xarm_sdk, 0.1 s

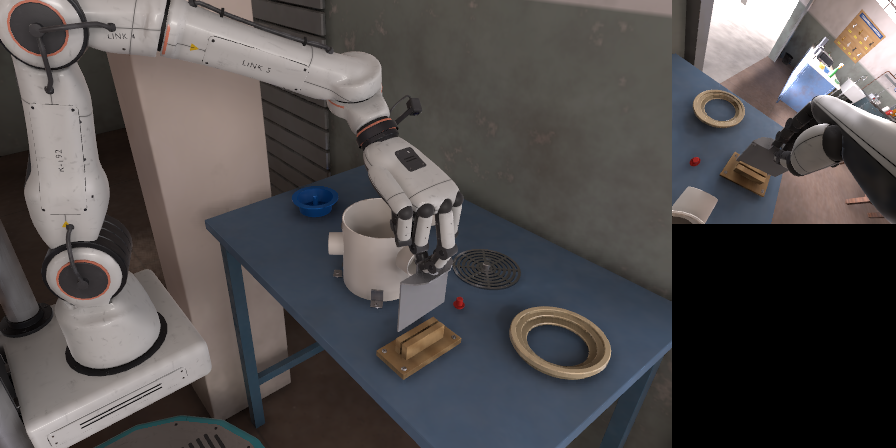R 483 -332 198, 0 -11 -99, -2 -99 11, 0, tips 21 55 176, 35 74 178, 8 76 177, -14 60 80, -31 59 72. Base. Camera -14 -768 664, 50 69 -53, 80 -60 -2
arm.set_servo_cartesian([483.0, -331.9, 197.9, 173.7, 0.1, -0.9])
arm.set_gripper_position(0)
arm.move_thumb(21.1, 55.5, 176.4)
arm.move_index(34.7, 73.5, 178.4)
arm.move_middle(8.2, 75.7, 176.9)
arm.move_ring(-13.9, 59.9, 79.9)
arm.move_little(-30.9, 59.1, 72.2)
base.move(0.0, 0.0, 0.0)

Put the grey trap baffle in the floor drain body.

arm.set_servo_cartesian([495.4, -310.0, 234.3, 173.9, 0.4, -0.9])
arm.move_thumb(24.5, 86.1, 163.7)
arm.move_index(30.1, 57.4, 171.7)
arm.move_middle(7.7, 63.7, 170.3)
arm.move_ring(-14.2, 60.3, 79.4)
arm.move_little(-30.4, 59.1, 72.1)
base.move(-0.1, 0.2, 0.0)
